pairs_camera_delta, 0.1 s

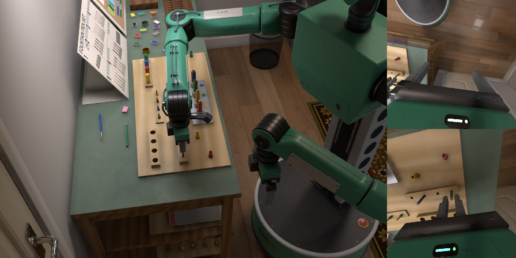R -39 60 1499, 4 68 73, 13 73 -68, 17. L 193 148 1196, 4 68 74, 13 73 -68, 110. Base. Camera 1230, -4 -68 -73

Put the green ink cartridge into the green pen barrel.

R: position x=+0 y=+0 z=+0 grip=-17 | L: position x=+0 y=+0 z=+0 | base forward=+0 left=+0 turn_left=+0.0
